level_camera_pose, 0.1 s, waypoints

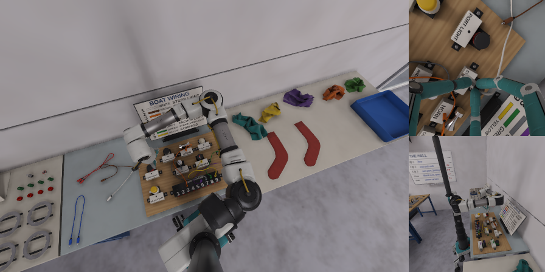R -300 904 323, -11 97 23, -40 -26 88, 7, tips 0 -15 200, 7 1 199, -8 2 199. Base. Camera 1099, -1 89 46, 100 1 0
R425726331489597523460474588007t500500500i500500500m500500500 B500500500

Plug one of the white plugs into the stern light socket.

R424726331490597523460475588000i489498496m511499497 B494487491
